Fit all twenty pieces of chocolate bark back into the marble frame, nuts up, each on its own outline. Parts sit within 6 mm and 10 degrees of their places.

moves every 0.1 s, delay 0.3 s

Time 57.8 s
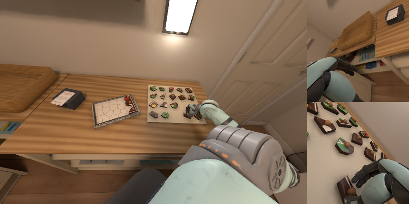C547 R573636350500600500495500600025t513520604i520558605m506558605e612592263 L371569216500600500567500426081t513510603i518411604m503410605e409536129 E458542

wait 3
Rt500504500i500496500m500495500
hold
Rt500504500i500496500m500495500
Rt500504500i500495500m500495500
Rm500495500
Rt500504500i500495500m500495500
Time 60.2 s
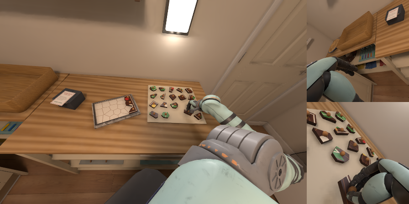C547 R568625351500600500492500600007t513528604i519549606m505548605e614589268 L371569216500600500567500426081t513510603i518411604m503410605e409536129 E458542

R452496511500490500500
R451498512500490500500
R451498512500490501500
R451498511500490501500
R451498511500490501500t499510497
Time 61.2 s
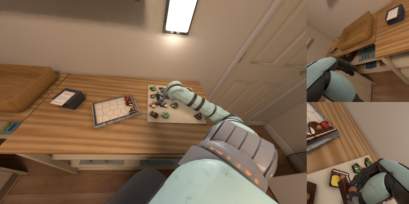C547 R517623363501600500458500591007t513528604i519548605m505548605e592593310 L371569216500600500567500426081t513510603i518411604m503410605e409536129 E458542

R451499511500490501500
R450498511500490501500
R450498511500490501500
R451499511500490501500
R450500511501490502500
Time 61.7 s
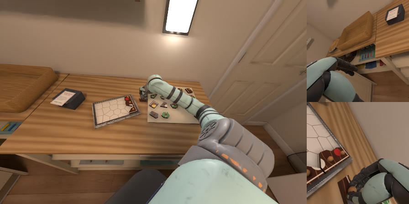C547 R490623370501600500442501582007t512528604i519548605m505548605e569596323 L371569216500600500567500426081t513510603i518411604m503410605e409536129 E458542

R452501511501490502500
R455503510500491501500
R462505508500492501500
R471507505501494501500
R481507503501496501500
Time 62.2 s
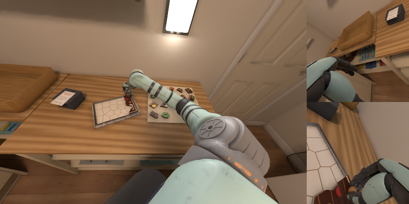C547 R463624377501600499428501570007t512528604i519548605m505548605e545595330 L371570216500600500567500426081t513510603i518411604m503410605e410537128 E458542

R490507501
R496505501
hold
hold
hold
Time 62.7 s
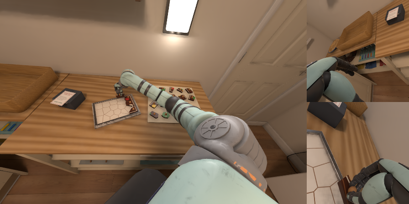C547 R454628379500600500424500565007t512528604i519548605m505548605e536594330 L371570215500600500567500426081t513510603i518411604m503410605e410537128 E458542

R501499499500499500500
hold
R501502499500498500500
R500506499500496500500
R500508500
R501509500
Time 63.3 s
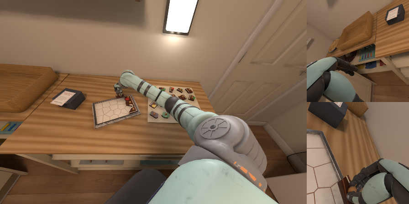C547 R453629379500600500423500564007t512528604i519548605m505548605e536594330 L371570216500600500567500426081t513510603i518411604m503410605e410537128 E458542

R501508499
R502507499
R502505500
R502503501
R502502502
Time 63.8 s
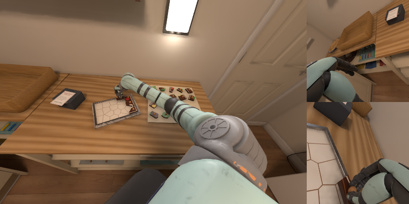C547 R453634379500600500421500562007t512528604i519548605m505548605e535595328 L371570216500600500567500426081t513510603i518411604m503410605e410537128 E458542

R502501503
R502499502
hold
hold
hold
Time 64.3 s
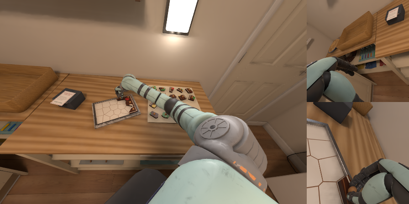C547 R454635380500600500421500562007t512528604i519548605m505548605e535596329 L371570216500600500567500426081t513510603i518411604m503410605e410537128 E458542

hold
hold
R502499500
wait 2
Rt500507498i500497499m500496498
Rt500502499i500499499m500498499
Rt500499500i500501500m500501500
Rt500499500i500502500
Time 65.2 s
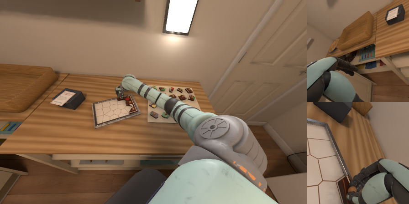C547 R454635380500600500421500562007t512528604i520548605m505548605e536596328 L371570216500600500567500426081t513510603i518411604m503410605e410537128 E458542

Rt500498500i500502500m500502500
Rt500498500i500503500m500503500
Rt500494500i499507500m500508500
Ri500507500m500510500
Rt500497500i500506500m500507500
Rt500499500i501504500m500502500
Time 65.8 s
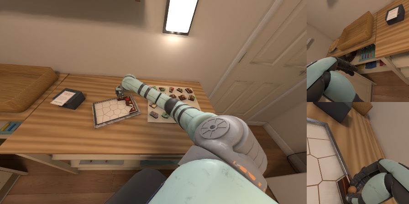C547 R454636380500600500421500562015t512524604i520552605m505552605e536596328 L371570216500600500567500426081t513510603i518411604m503410605e410537128 E458542

R501498499i500502500
R501494499i501500500
R501488499i500499500
R503481499
R507477499500502500500
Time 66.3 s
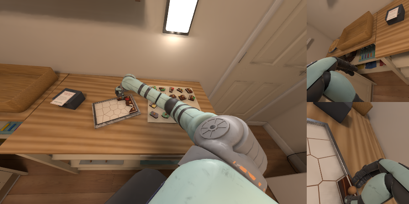C547 R454635380500600500421500562025t512521604i520559605m505558605e536595329 L371570216500600500567500426081t513510603i518411604m503410605e410537128 E458542

R517478498500505500500
R527481497500508500500
R537486496500511500500
R545492495500514500500
R550496495499516500500
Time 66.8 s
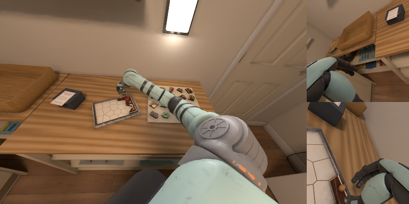C547 R461624379500600501426500567024t512521604i520558605m505558605e543594330 L371570216500600500567500426081t513510603i518411604m503410605e410537128 E458542

R553499495499516500500
R554500494500516500500e540505487
R554499494500517500500e538503485
R553499494499517499500
R553500494499517499500
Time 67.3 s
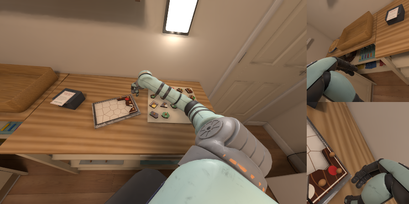C547 R487622376499600501448499585024t512521604i520558605m505558605e565596325 L371569216500600500567500425081t513510603i518411604m503410605e409537128 E458542

R554501494499517499500
R553502494500517499500
R550504495500516500500
R546507495500514500500
R537510496500512499500
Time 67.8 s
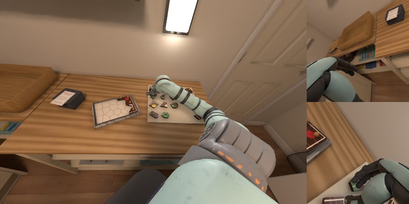C547 R516623373500600500478499597024t512521604i520558605m505558605e586595315 L371569216500600500567500425081t513510603i518411604m503410605e409536128 E458542

R527512497499509499500
R517512498499505499500
R509510499500503499500
R504505499
hold
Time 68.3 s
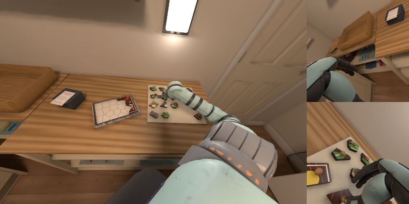C547 R533629371500600500496500600024t512521604i520558605m505558605e595595306 L371569216500600500567500426081t513510603i518411604m503410605e409536129 E458542

R501499499
hold
hold
R500503499
R500507499
R501509499
